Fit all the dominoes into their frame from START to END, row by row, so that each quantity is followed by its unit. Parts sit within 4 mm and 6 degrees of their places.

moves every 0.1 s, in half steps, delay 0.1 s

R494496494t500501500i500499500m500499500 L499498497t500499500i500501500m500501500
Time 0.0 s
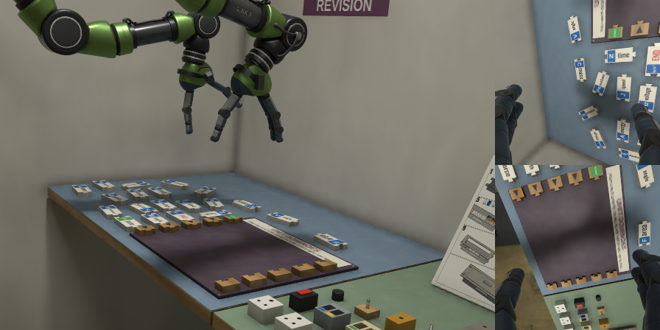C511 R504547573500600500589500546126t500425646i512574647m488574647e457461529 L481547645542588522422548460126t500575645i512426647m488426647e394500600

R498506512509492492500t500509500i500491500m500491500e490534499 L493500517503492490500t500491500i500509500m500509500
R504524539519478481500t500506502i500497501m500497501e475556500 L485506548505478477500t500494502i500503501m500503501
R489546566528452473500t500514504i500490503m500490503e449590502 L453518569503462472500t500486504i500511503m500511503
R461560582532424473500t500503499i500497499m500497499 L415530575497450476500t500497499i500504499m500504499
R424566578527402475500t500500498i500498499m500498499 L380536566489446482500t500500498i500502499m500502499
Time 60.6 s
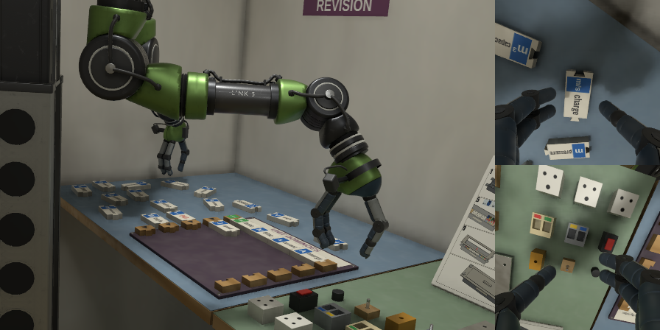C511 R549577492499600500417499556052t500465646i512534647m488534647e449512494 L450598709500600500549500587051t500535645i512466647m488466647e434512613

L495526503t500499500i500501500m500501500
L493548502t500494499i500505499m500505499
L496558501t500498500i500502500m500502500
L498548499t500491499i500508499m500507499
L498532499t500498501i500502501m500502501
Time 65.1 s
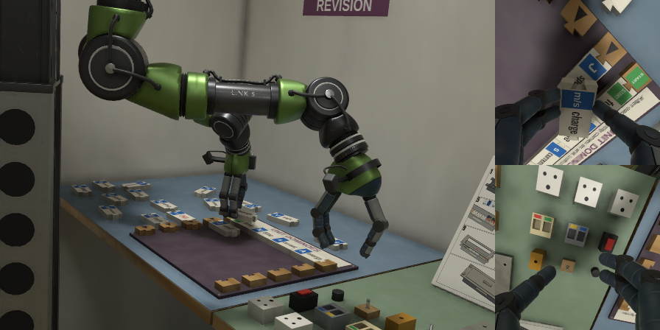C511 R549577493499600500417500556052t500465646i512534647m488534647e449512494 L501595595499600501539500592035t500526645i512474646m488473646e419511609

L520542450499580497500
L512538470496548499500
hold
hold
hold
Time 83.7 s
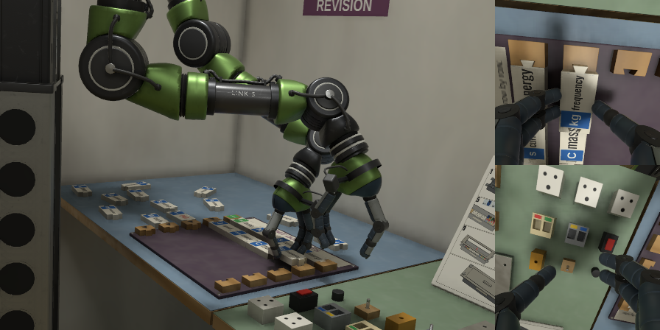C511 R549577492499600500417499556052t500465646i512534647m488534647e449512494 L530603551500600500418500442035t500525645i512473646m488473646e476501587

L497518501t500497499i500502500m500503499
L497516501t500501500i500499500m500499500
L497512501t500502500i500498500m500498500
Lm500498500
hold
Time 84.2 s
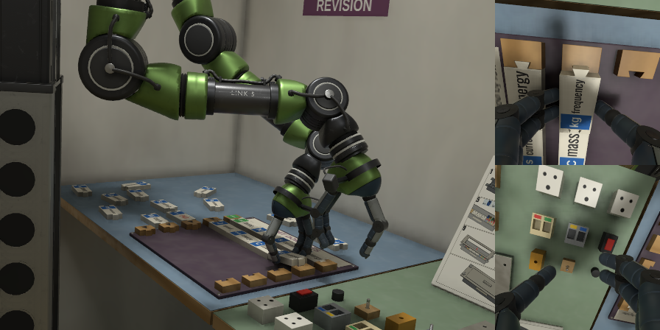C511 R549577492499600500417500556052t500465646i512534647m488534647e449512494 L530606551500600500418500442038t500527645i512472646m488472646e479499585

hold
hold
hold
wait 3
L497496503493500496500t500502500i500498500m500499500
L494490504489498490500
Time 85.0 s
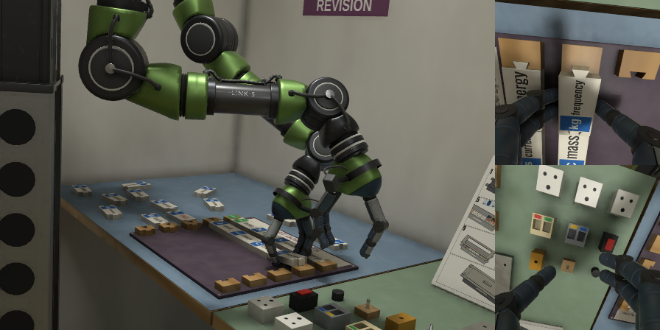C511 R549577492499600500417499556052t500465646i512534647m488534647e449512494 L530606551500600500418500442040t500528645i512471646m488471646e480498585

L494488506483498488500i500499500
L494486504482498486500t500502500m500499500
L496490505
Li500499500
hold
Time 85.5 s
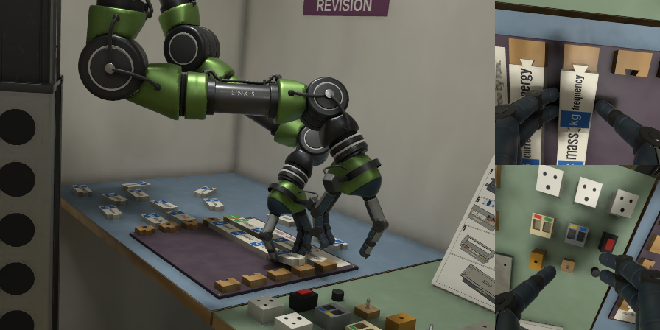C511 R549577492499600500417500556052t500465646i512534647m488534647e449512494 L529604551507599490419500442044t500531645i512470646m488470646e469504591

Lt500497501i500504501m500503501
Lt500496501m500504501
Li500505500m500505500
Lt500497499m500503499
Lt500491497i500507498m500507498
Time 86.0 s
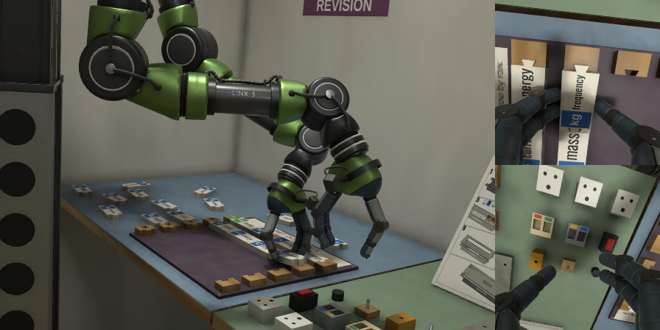C511 R549577492499600500417499556052t500465646i512534647m488534647e449512494 L529604551508599489419500442039t500528646i512473647m488473647e469505591

Lt500485495i500511497m500511497
L498496499i500512497m500511497
L498490499m500512497
L498484499
L498480499505500504500
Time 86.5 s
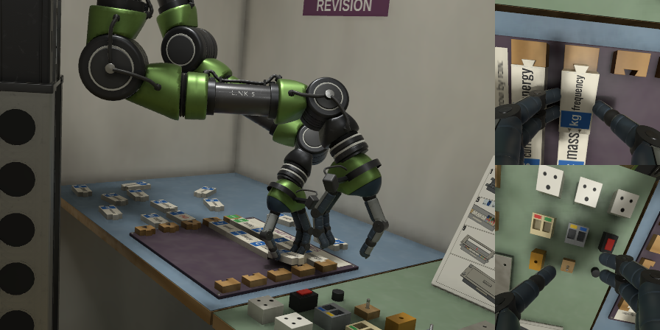C511 R549577492499600500417499556052t500465646i512534647m488534647e449512494 L529604551508599489419500442035t500526644i512474646m488474646e468505591

L500480500512500508500m500511497
L500486500517500512500
L501496498517502512500t500488497i500511497
L500502500512502508500
hold
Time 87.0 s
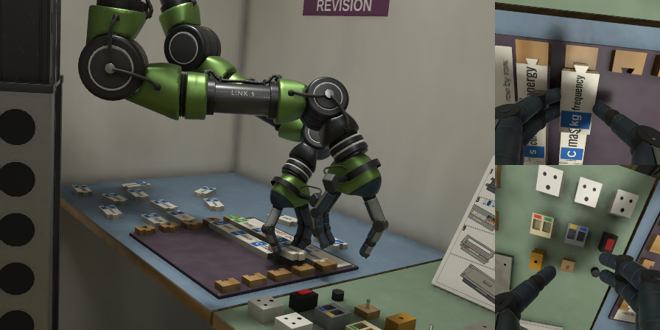C511 R549577492499600500417500556052t500465646i512534647m488534647e449512494 L529601551502600497419500442035t500526644i512474646m488474646e471503589

L497502501
hold
L496498501500500500500
hold
hold
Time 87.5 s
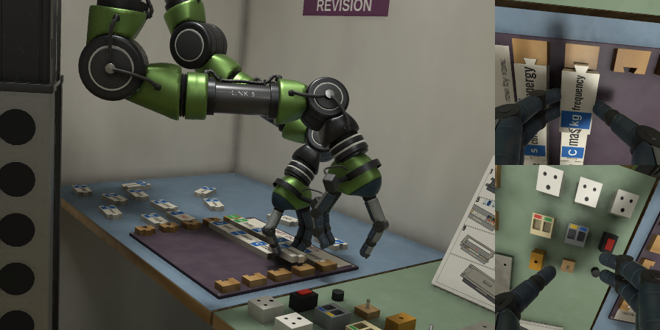C511 R549577492499600500417500556052t500465646i512534647m488534647e449512494 L529601551500600500418500442035t500526645i512474646m488474646e474502588

hold
hold
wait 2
L500504500500498500500
L501508498
L501510498500498500500
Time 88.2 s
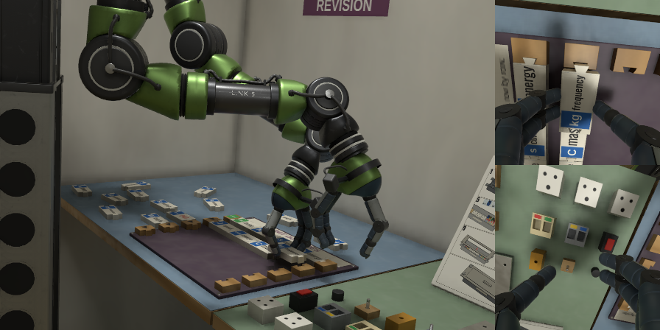C511 R549577492499600500417500556052t500465646i512534647m488534647e449512494 L529602551500600500419500442035t500526645i512474646m488474646e474502588

L498510499
L497512501
L497516501t500491498i500508498m500508498
L497518501t500497500i500502500m500503500
L497516501t500501500i500499500m500499500
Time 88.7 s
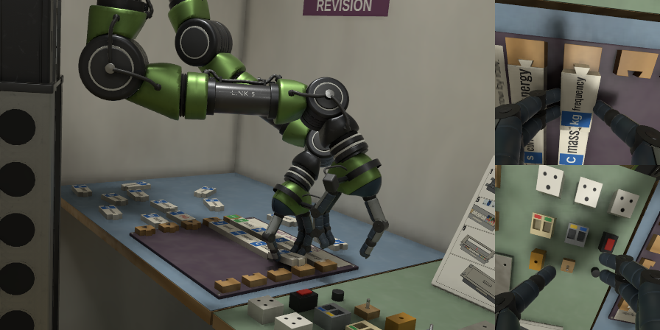C511 R549577492499600500417500556052t500465646i512534647m488534647e449512494 L530605551500600500419500441035t500526645i512474646m488474646e476500587

L497512501t500502500i500498500m500498500
Li500498500m500498500
hold
L497500501
hold
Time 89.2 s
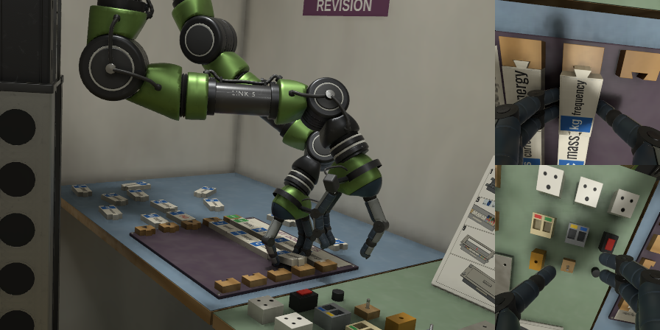C511 R549577492499600500417499556052t500465646i512534647m488534647e449512494 L530607551500600500419500441039t500529645i512472646m488472646e479499586

hold
Lm500499500
L497498501497500497500t500502500i500496501m500497500
L497494503490500493500m500496500
L495488503484500491500t500501500
L494484504481500488500i500496500m500497500
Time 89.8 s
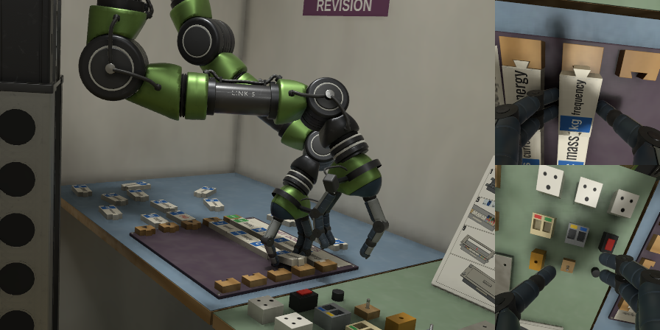C511 R549577492499600500417499556052t500465646i512534647m488534647e449512494 L530606551502600498419501441042t500530645i512471647m488471646e477500587

L494486504485500489500i500499500m500499500
Lt500501500
Lm500501500
hold
Lt500496501i500506500m500505501
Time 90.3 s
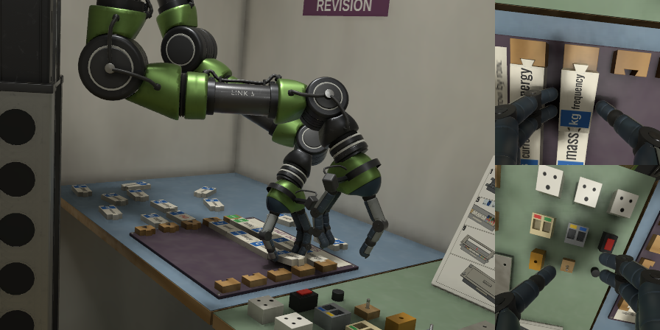C511 R549577492499600500417500556052t500465646i512534647m488534647e449512494 L529604551508599489419500441045t500531645i512468647m488468646e468505591

hold
Li500506499m500505500
L497498501t500497499i500503499
Lt500492497i500506498m500506498
Lt500487496i500509498m500509498
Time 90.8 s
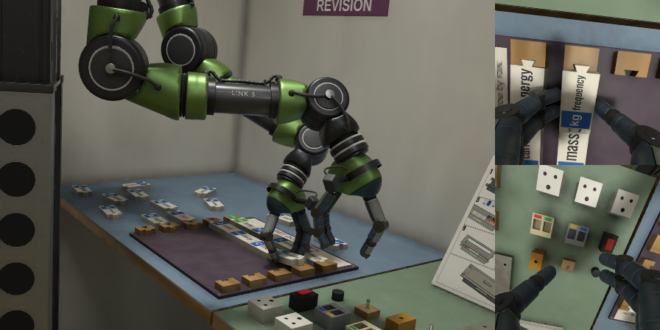C511 R549577492499600500417499556052t500465646i512534647m488534647e449512494 L529604551508599489419500441038t500528646i512473647m488473647e468505591

L497494501m500509498
L497488501t500488496i500511497m500510497
L498482499503502503500
L500478500508502507500t500489497
L500482500513502511500
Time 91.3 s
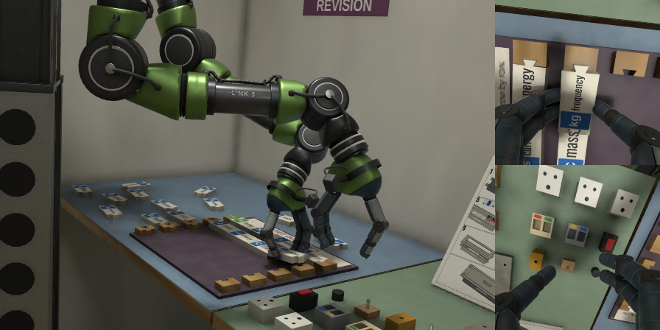C511 R549577492499600500417499556052t500465646i512534647m488534647e449512494 L529603551508599490419500441035t500526644i512474646m488474646e468505591

L500490500517500512500t500488497m500511498
L501498498515500511500m500511497
L500502500t500487496
hold
L497500501
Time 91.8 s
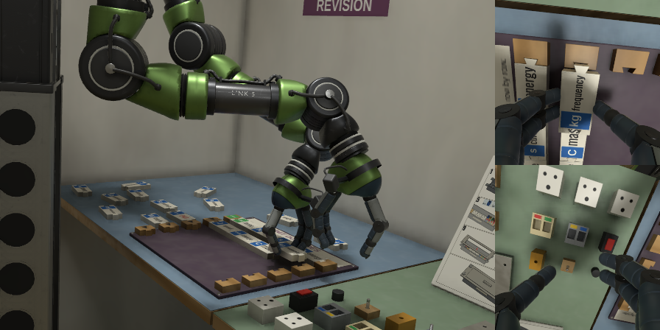C511 R549577492499600500417499556052t500465646i512534647m488534647e449512494 L529601551500600499419500442035t500526645i512474646m488474646e473502588

hold
hold
hold
hold
L498504499500498500500
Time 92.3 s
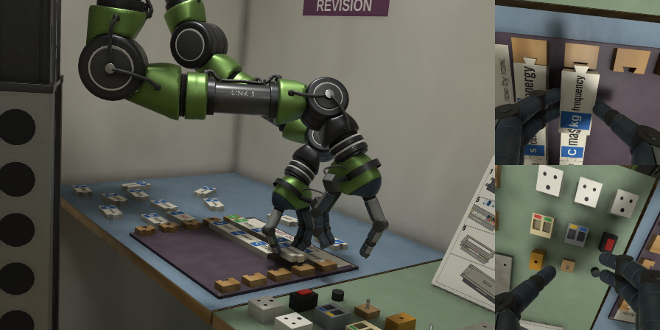C511 R549577492499600500417500556052t500465646i512534647m488534647e449512494 L529602551500600500419500442035t500526644i512474646m488474646e474502588

L499508497
L498510499
L498510499501498498500
L497514501
L498516499t500491498i500508498m500508498
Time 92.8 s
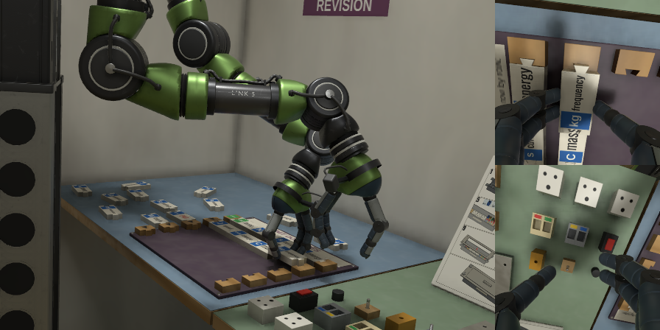C511 R549577492499600500417499556052t500465646i512534647m488534647e449512494 L529604551500600500419500441035t500526644i512474646m488474646e475501587

L498516499t500497500i500503500m500503500
L498514499t500501500i500499500m500499500
Lt500502500i500498500m500498500
L498506499
hold
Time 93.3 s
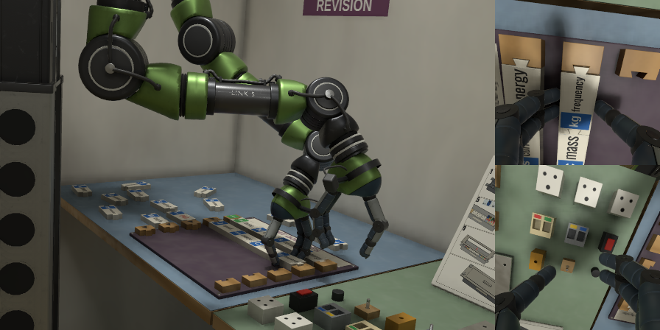C511 R549577492499600500417499556052t500465646i512534647m488534647e449512494 L529607551500600500419500441039t500528645i512472646m488472647e478499586

hold
hold
hold
L497496501
L497492501t500497500i500503500m500504500
Lt500496500
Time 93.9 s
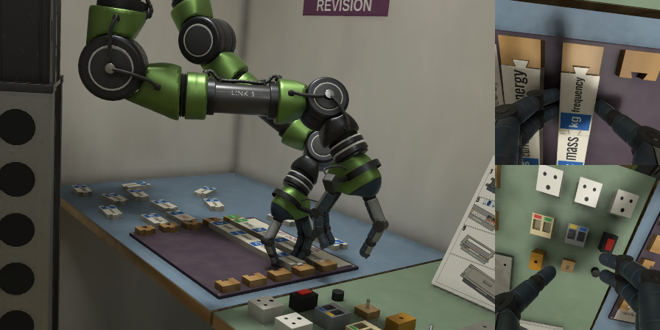C511 R549577492499600500417499556052t500465646i512534647m488534647e449512494 L529607551500600500419500441040t500528645i512472646m488472647e478499586

Lt500486496i500511498m500511497
Lt500478492i500517495m500518495
Lt500480493m500516495
L500500500504500501500t500482494m500516495
L500502500508500502500t500487496i500511497m500512497
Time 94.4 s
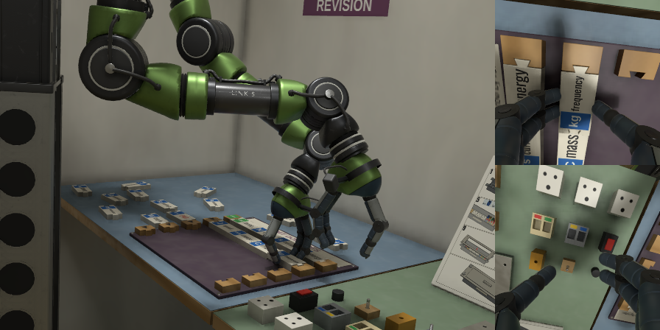C511 R549577492499600500417500556052t500465646i512534647m488534647e449512494 L529606551500600500419500441034t500525644i512474646m488474646e477500586

Lt500496499i500504499m500504499
Lt500501500i500499500m500499500
Lt500502500i500498500m500498500
hold
hold
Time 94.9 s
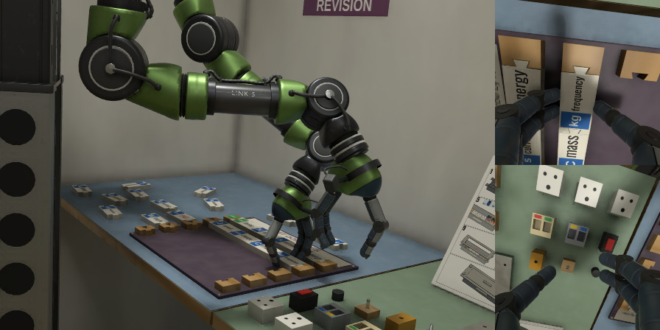C511 R549577492499600500417499556052t500465646i512534647m488534647e449512494 L529606551499600503419501441037t500527644i512472646m488472647e480498585

hold
L498478499
L495456503t500504500i500496500m500496500
L484442516t500506501i500495500m500495500
L467440538t500506501
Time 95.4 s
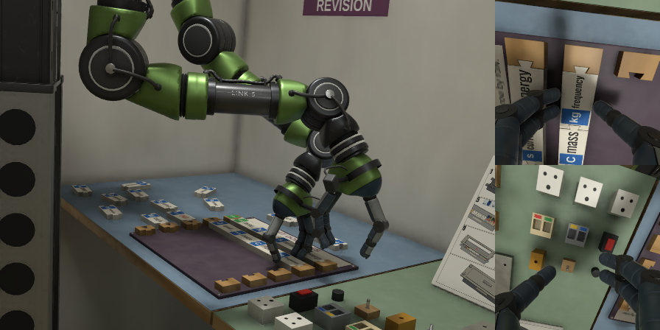C511 R549577492499600500417499556052t500465646i512534647m488534647e449512494 L530603551499600503419501441041t500528644i512471646m488471647e477500586

L442454574t500504501
L419472606
L408488630498500499500
L403494639t500501500
L404498641499502496500
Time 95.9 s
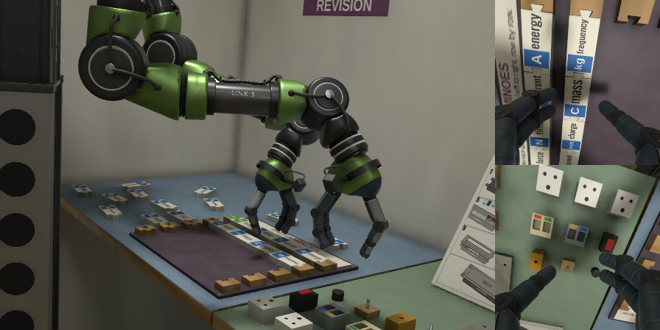C511 R549577492499600500417499556052t500465646i512534647m488534647e449512494 L518595566500600503419501441051t500534645i512467646m488467647e454510597

L404500641499502491500
L406500642502502488500
L404500641502500488500
L403500639506500489500
L399500636506500494500
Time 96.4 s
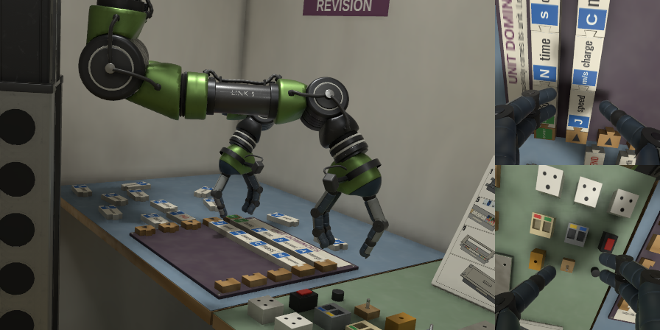C511 R549577493499600500417499556052t500465646i512534647m488534647e449512494 L499595597506600501419506441051t500535645i512467646m488467647e428512602

L396500632509500497500
L393500629508500501500
L386500625510500503500
L380502619509502505500
L372502610505502510500
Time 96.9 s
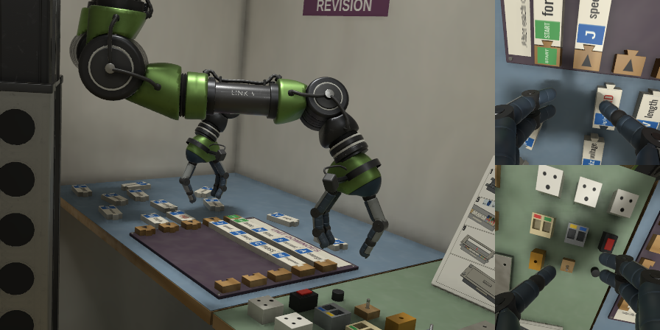C511 R549577493499600500417499556052t500465646i512534647m488534647e449512494 L478594625509599505420510442051t500535645i512467646m488467647e416510592

L371504601500502513500
L386514581493500515500
L407524560489500513500
L442522536490500511500
L469514517
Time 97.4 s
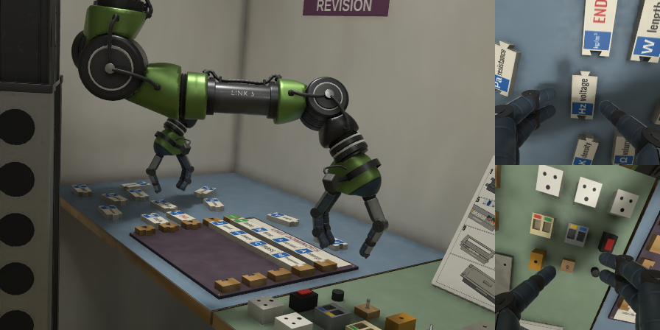C511 R549577492499600500417500556052t500465646i512534647m488534647e449512494 L454596645503600502419504442051t500535645i512467646m488467647e423510586

hold
hold
hold
hold
hold
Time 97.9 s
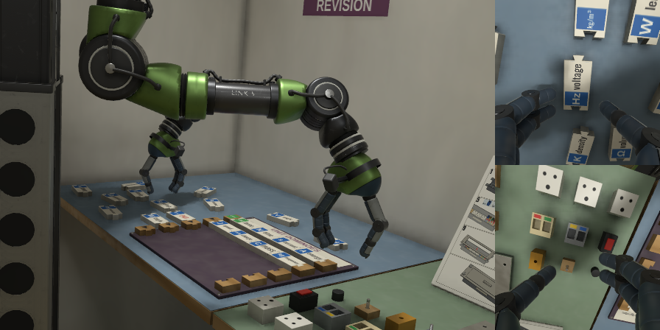C511 R549577493499600500417500556052t500465646i512534647m488534647e449512494 L450598647500600500418500442051t500535645i512467646m488467647e425511588

hold
L501500498
hold
hold
L498500499
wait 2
L499522502500496500500t500498500i500501500m500501500
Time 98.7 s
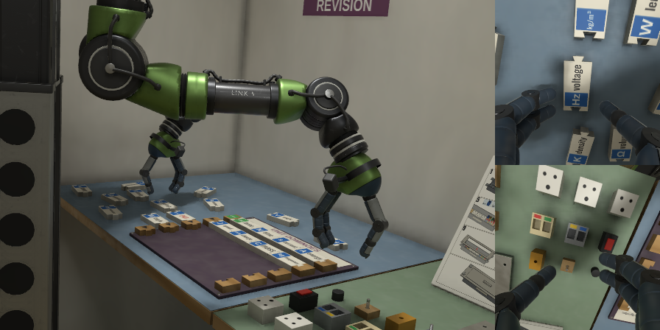C511 R549577493499600500417500556052t500465646i512534647m488534647e449512494 L450598647500600500418500442051t500535645i512467646m488467647e425511588

L499544502500492500500t500493499i500505500m500505500
L499554502500492500500t500498500i500501500m500502500
L500548500t500491498i500507499m500508499
L498532499t500498500i500502500m500503500
L498516499t500496500i500504500m500505500
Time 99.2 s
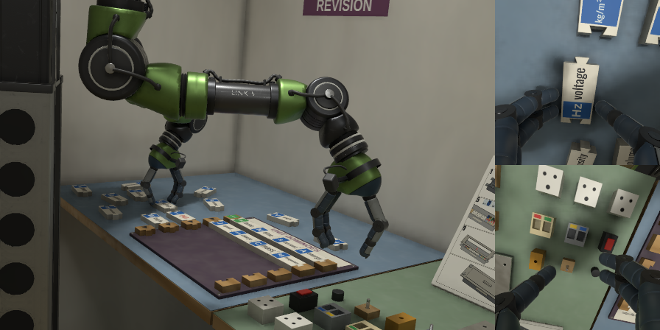C511 R549577493499600500417500556052t500465646i512534647m488534647e449512494 L450607647499600500421499439040t500528644i512471646m488472646e427511591

Lt500502501i500503501m500499500
L501494498503500499500t500500501i500501501m500501500
L506466494505500497500t500489497i500507498m500508498
L518436485508500494500t500479493i500514496m500516496
L550428457509502490500t500476491i500518494m500519494
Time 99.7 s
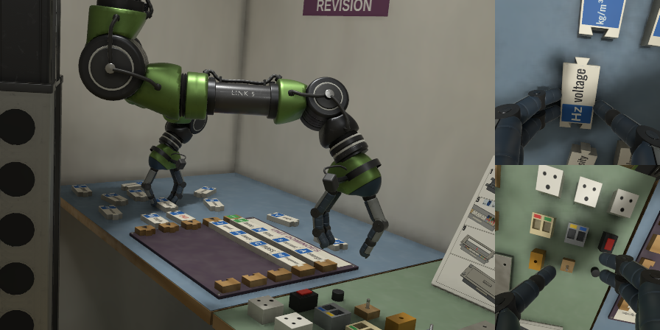C511 R549577493499600500417500556052t500465646i512534647m488534647e449512494 L451605647500600501421501439036t500526645i512474646m488474646e427511591

L585438427510502489500t500481493i500516495m500517495
L605462397505502491500t500483495i500515496
L606480379499504491500t500484495i500514496m500516496
L592492364494504494500t500485495m500515496
L579498353491504495500t500485496i500513497
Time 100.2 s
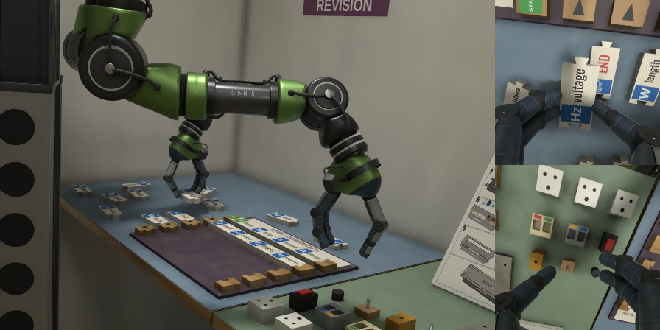C511 R549577492499600500417500556052t500465646i512534647m488534647e449512494 L470595629506600507420509441034t500525644i512474646m488474646e415509588

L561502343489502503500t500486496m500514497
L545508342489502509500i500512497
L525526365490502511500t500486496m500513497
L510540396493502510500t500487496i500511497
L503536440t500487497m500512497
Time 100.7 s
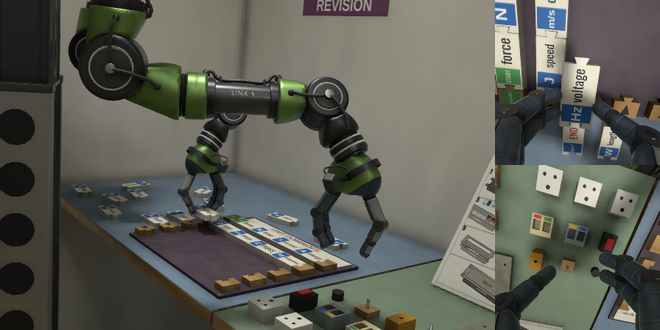C511 R549577493499600500417500556052t500465646i512534647m488534647e449512494 L481598599502600502419503442035t500526644i512474646m488474646e413510600

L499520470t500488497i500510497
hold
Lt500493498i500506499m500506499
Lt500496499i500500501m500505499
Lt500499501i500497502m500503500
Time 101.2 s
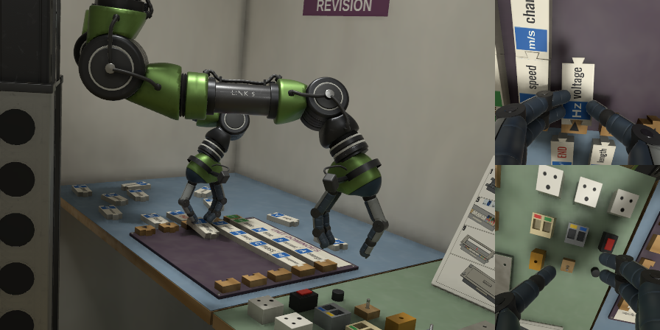C511 R549577492499600500417500556052t500465646i512534647m488534647e449512494 L481601593500600500419500442021t500519643i512484644m488478646e416511603

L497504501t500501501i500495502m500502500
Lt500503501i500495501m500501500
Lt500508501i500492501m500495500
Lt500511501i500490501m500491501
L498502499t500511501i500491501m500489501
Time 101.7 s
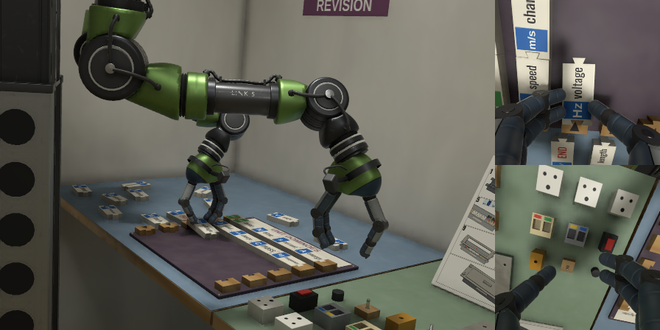C511 R549577492499600500417500556052t500465646i512534647m488534647e449512494 L481601593500600500419500442029t500523644i512476646m488478645e416511602

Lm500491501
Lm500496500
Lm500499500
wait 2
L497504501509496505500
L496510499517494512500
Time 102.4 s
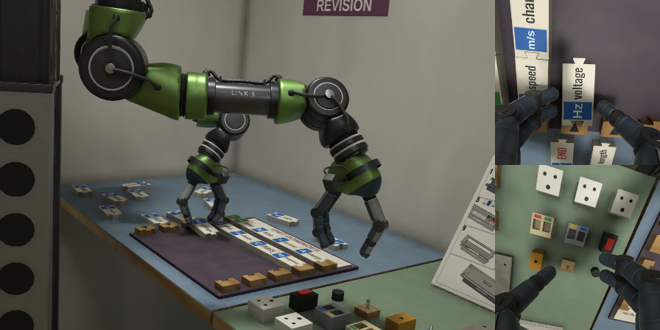C511 R549577493499600500417500556052t500465646i512534647m488534647e449512494 L481601593500600500419500442046t500532645i512469647m488468646e417511602

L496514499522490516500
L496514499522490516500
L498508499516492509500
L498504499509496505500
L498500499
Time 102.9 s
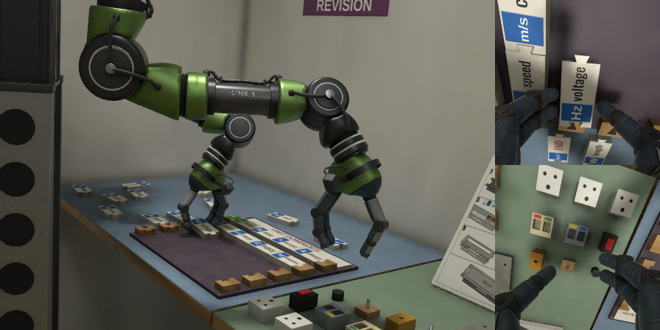C511 R549577493499600500417500556052t500465646i512534647m488534647e449512494 L481604593490599514422501437046t500532645i512469647m488468646e422511604

Lt500496500i500504500m500504500
Li500505500m500505500
Lt500496500i500505500
Lt500496500i500504500m500504500
Lt500494499i500505499m500504499
Lt500486496i500511497m500510498
